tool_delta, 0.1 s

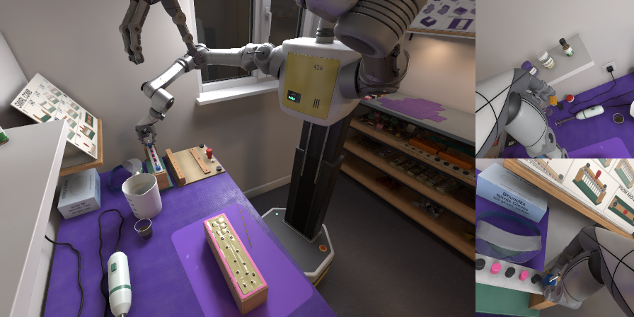R -441 565 933, 0 100 0, -99 0 -16, 9, tips 15 32 134, 17 67 136, 7 49 70, -11 46 61. L -149 81 493, 0 100 0, 74 0 67, 104, tips 9 10 133, 25 -112 135, 6 -113 135, -11 -113 131. Base. Camera 687, -1 58 82, 100 1 0

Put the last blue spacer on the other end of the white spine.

R500500500500500500504t499497500i499504500m500500501r500500501 L500500500 B500500500
